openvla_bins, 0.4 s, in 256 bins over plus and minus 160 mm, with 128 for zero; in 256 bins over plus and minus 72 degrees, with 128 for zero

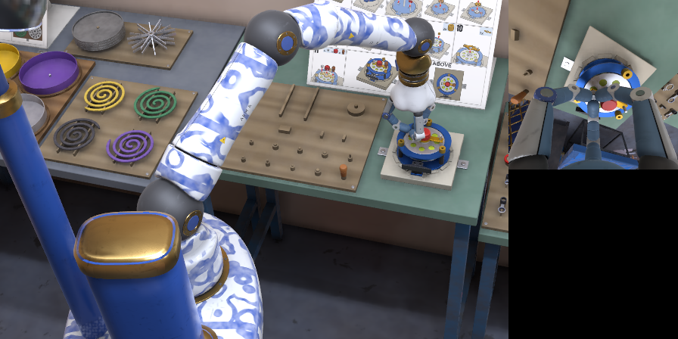R 333 -79 1789, 11 69 71, 93 18 -32, 6, tips 0 -10 133, 10 6 133, -10 6 133. Base. Camera 1317, -10 -69 -71

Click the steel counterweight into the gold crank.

129 129 129 128 128 128 23 128 123 129 133 131 130 123 131 130 128 128 128
